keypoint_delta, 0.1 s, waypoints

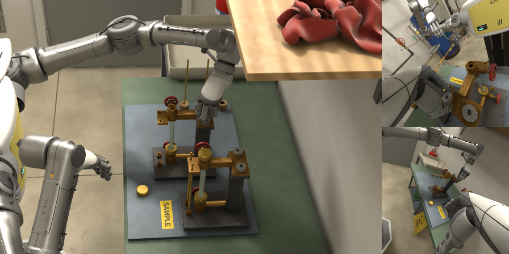R -219 1175 1027, 0 100 0, 70 0 71, 104, tips 9 -10 133, 25 112 135, 7 113 135, -11 113 131. L 110 1216 1349, 1 100 0, 46 0 89, 19, tips 16 -32 134, 26 -68 136, 7 -67 135, -11 -47 60. Base. Camera 1472, 3 68 73, 100 -5 0

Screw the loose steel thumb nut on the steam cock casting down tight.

R500500501499500500502500498t500500500i500500500 L501500501496499496501499505t500499500i500501500m500501500r500500500 B500501500
